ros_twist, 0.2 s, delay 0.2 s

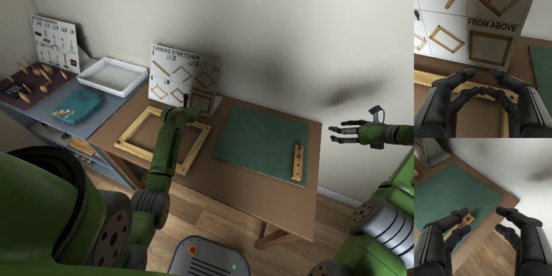R 666 -342 195, 54 46 -71, 65 -76 0, 46, tips 18 -31 147, 18 31 146, -18 31 146, -18 -31 146. L 664 282 100, 75 6 -65, 9 -100 1, 22, tips 18 19 147, 18 -19 147, -18 -13 145, -18 13 145. Base. Head 18 54. Camera 103 21 730, 56 18 -81, 31 -95 0

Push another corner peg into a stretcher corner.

right_twist: {linear: {x: 0.000, y: 0.000, z: 0.000}, angular: {x: 0.00, y: 0.00, z: 0.00}}
right_gripper: {position: 0.045}
right_thumb: {thumb_x: 0.000, thumb_y: 0.000, thumb_z: 0.000}
right_index: {index_x: 0.000, index_y: 0.000, index_z: 0.000}
right_middle: {middle_x: 0.000, middle_y: 0.000, middle_z: 0.000}
right_ring: {ring_x: 0.000, ring_y: 0.000, ring_z: 0.000}
left_twist: {linear: {x: 0.038, y: 0.225, z: 0.000}, angular: {x: -0.01, y: 0.00, z: 0.24}}
left_gripper: {position: 0.022}
left_thumb: {thumb_x: 0.000, thumb_y: 0.000, thumb_z: 0.000}
left_index: {index_x: 0.000, index_y: 0.000, index_z: 0.000}
left_middle: {middle_x: 0.000, middle_y: 0.000, middle_z: 0.000}
left_ring: {ring_x: 0.000, ring_y: 0.000, ring_z: 0.000}
cmd_vel: {linear: {x: 0.000, y: 0.000}, angular: {z: 0.00}}
head: {pan: 0.00, tilt: 0.00}
